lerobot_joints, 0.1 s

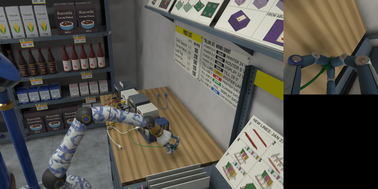R joints -19 32 -31 85 14 29 64, 718 -61 910, 60 -18 -78, 13 -94 32, 9, tips 0 -14 132, 8 5 131, -12 7 132. Torso joints 369. Base. Camera 119 -898 1790, 38 80 -46, 90 -43 -2
{"j1.pos": -19.2, "j2.pos": 32.3, "j3.pos": -30.8, "j4.pos": 84.8, "j5.pos": 14.1, "j6.pos": 28.6, "j7.pos": 63.9, "grip.pos": 6, "thumb_x.pos": 0.0, "thumb_y.pos": -14.0, "thumb_z.pos": 132.3, "index_x.pos": 7.7, "index_y.pos": 4.6, "index_z.pos": 130.7, "middle_x.pos": -11.9, "middle_y.pos": 7.4, "middle_z.pos": 132.4, "t1.pos": 368.6, "forward.pos": 0.0, "left.pos": 0.0, "turn_left.pos": 0.0}

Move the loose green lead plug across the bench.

{"j1.pos": -17.7, "j2.pos": 32.7, "j3.pos": -28.9, "j4.pos": 85.9, "j5.pos": 15.1, "j6.pos": 25.8, "j7.pos": 61.9, "grip.pos": 0, "thumb_x.pos": 0.0, "thumb_y.pos": -9.8, "thumb_z.pos": 129.3, "index_x.pos": 7.3, "index_y.pos": 4.4, "index_z.pos": 130.8, "middle_x.pos": -7.6, "middle_y.pos": 1.8, "middle_z.pos": 128.4, "t1.pos": 368.6, "forward.pos": 0.0, "left.pos": 0.0, "turn_left.pos": 0.0}
